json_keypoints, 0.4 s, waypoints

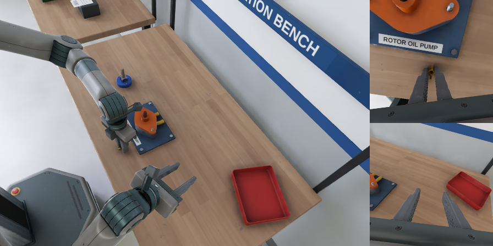R 590 -438 188, 78 25 -57, 30 -95 0, 55. L 490 -171 14, 0 0 -100, 31 -95 0, 16. Camera 384 -685 910, 35 46 -82, 86 -51 8
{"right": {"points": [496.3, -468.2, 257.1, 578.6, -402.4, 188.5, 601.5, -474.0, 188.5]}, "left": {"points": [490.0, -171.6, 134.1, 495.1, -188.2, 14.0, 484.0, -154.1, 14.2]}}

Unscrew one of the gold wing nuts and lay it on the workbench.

{"right": {"points": [496.4, -468.9, 256.5, 578.4, -401.9, 188.6, 602.1, -473.2, 188.6]}, "left": {"points": [489.9, -170.6, 133.4, 497.8, -196.7, 13.5, 481.8, -145.3, 13.3]}}
